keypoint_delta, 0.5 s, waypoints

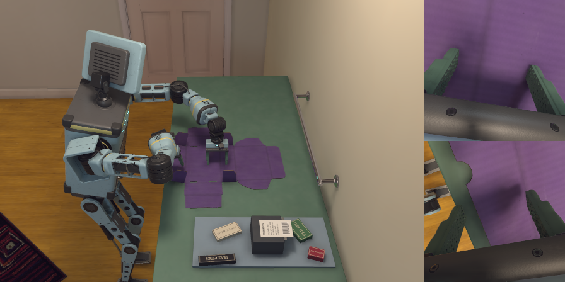R -199 1394 1498, 22 96 17, 97 -21 -6, 74. L 15 1418 1541, 0 97 -23, -100 0 0, 83. Base. Camera 1435, -1 64 77, 100 1 0

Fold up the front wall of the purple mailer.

R495517564527492531504488524 L498513500493500502502501500 B500500500
